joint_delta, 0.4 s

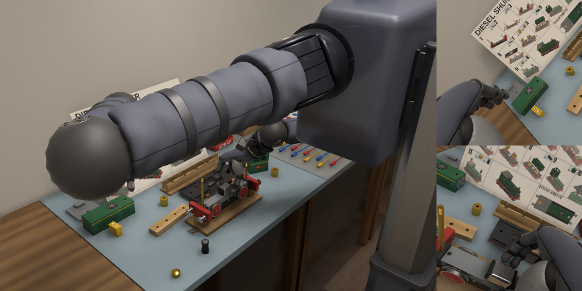R joints 13 26 -61 111 -7 -68 76, 401 -19 84, 2 25 -97, 100 -4 1, 32, tips 15 23 124, 23 70 125, 6 70 125, -10 41 61, -22 40 55. L joints 60 83 -80 127 53 -45 37, 440 299 261, 0 0 -100, -94 34 0, 96, tips 15 12 123, 21 -106 124, 4 -106 125, -13 -106 122, -29 -105 102. Torso joints 819. Base. Camera -257 766 774, 58 -66 -48, -75 -66 0

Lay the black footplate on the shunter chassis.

R512512513544531461478499t500500500i500500500m500500500r500500503l501500503 L484446500504430462577500t500497501i500503501m500503500r500503500l501503502 B500500500
